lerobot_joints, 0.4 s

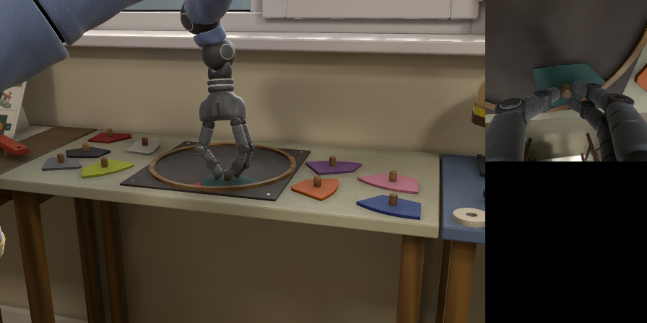R joints 122 23 -131 109 -69 25 -125, 687 -183 34, -15 -20 -97, 37 -92 13, 16, tips 0 -22 177, 15 20 178, -15 14 177. Torso joints 592. Base. Camera -231 -1037 455, 72 63 -31, 65 -76 -2
{"j1.pos": 122.1, "j2.pos": 23.0, "j3.pos": -131.4, "j4.pos": 109.4, "j5.pos": -68.9, "j6.pos": 25.3, "j7.pos": -125.1, "grip.pos": 11, "thumb_x.pos": 0.0, "thumb_y.pos": -22.1, "thumb_z.pos": 176.9, "index_x.pos": 15.2, "index_y.pos": 19.5, "index_z.pos": 178.4, "middle_x.pos": -15.2, "middle_y.pos": 13.7, "middle_z.pos": 177.3, "t1.pos": 592.5, "forward.pos": 0.0, "left.pos": 0.0, "turn_left.pos": 0.0}

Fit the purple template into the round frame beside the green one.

{"j1.pos": 124.4, "j2.pos": 24.4, "j3.pos": -130.7, "j4.pos": 107.5, "j5.pos": -70.6, "j6.pos": 28.1, "j7.pos": -125.0, "grip.pos": 20, "thumb_x.pos": 0.0, "thumb_y.pos": -27.0, "thumb_z.pos": 176.9, "index_x.pos": 15.2, "index_y.pos": 26.6, "index_z.pos": 178.4, "middle_x.pos": -15.2, "middle_y.pos": 25.7, "middle_z.pos": 178.3, "t1.pos": 592.5, "forward.pos": -0.1, "left.pos": 0.2, "turn_left.pos": 0.0}
